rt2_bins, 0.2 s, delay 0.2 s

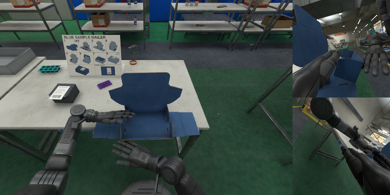R 248 69 784, 18 36 -91, 40 82 41, 30, tips 56 104 74, 26 143 97, 4 153 102, -18 144 97, -36 121 88. L 384 134 832, -35 -64 -69, -28 77 -57, 30, tips 55 -104 74, 27 -143 97, 4 -153 102, -17 -142 101, -41 -122 86. Base. Head 0 46. Camera 79 0 1405, 68 0 -73, 0 -100 0

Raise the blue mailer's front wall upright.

0 133 128 128 128 128 128 177 128 128 128 128 128 128 128 128 128 128 128 128 127 129 128 128 128 128 128 128 128 177 128 128 128 128 128 128 128 128 128 128 128 128 128 128 128 128 128 128 128 128
